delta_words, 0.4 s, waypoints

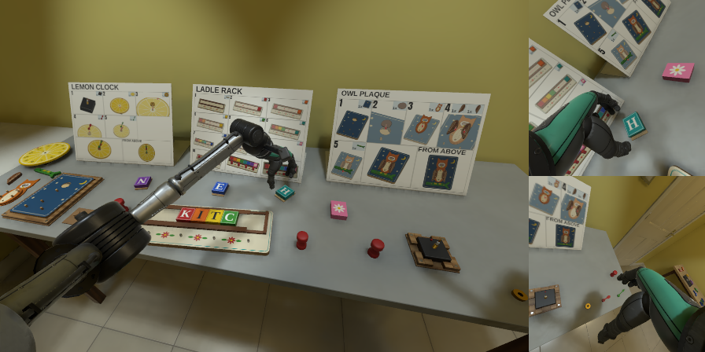R 474 225 183, 0 100 -1, 84 1 54, 96, tips 15 -12 123, 21 106 124, 4 106 125, -13 107 122, -28 104 102. L 39 433 511, 1 100 -1, -72 0 -70, 62, tips 15 -8 124, 23 -86 126, 7 -85 125, -10 -40 66, -22 -39 59. Base. Head 11 32. Camera 494, -2 63 77, 100 3 0

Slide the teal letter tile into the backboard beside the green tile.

R left 1t500500500 L right 13 down 29 near 4 cw 2 tipleft 1 open 1t500499500i500500500m500501500l500500500 B500500500 E500500
